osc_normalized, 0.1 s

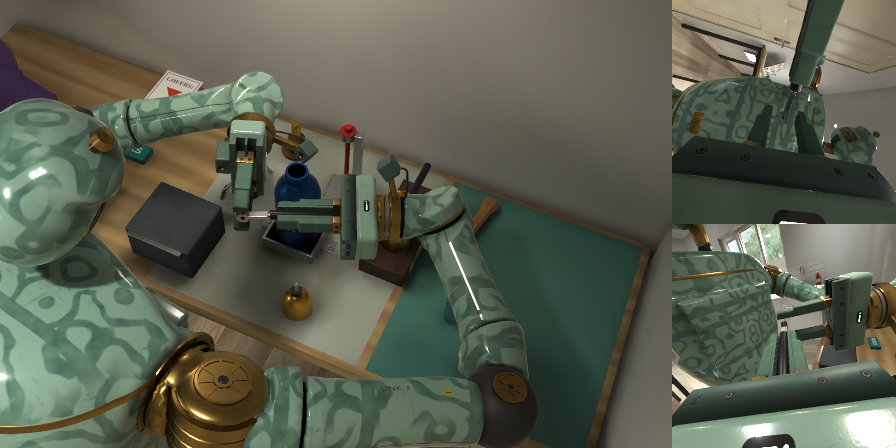R 378 -112 277, -56 83 1, 83 56 0, 12. L 348 -59 275, -85 -53 -1, 1 -4 100, 33. Base. Camera -157 -532 1188, 50 32 -81, 56 -83 2

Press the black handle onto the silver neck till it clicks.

[0.000, 0.000, 0.000, 0.000, 0.000, 0.000, 0.99, -0.022, 0.021, 0.002, -0.010, -0.008, 0.017, 0.41, 0.000, 0.000, 0.000]
